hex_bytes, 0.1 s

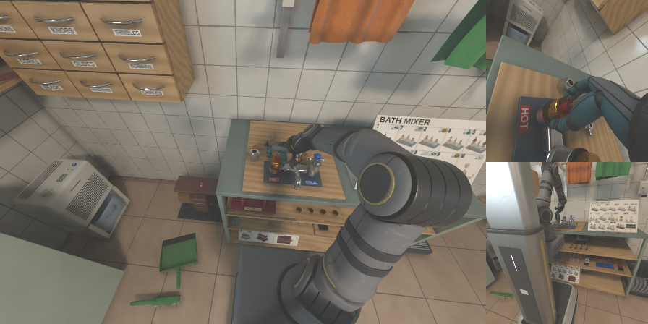R 133 550 459, 1 100 0, -70 1 71, 48, tips 13 9 105, 18 69 105, 4 69 105. Base. Camera 1405, 0 77 63, 100 0 0

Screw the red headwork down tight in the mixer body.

808803800800816579684800800800800800800800800800800800800
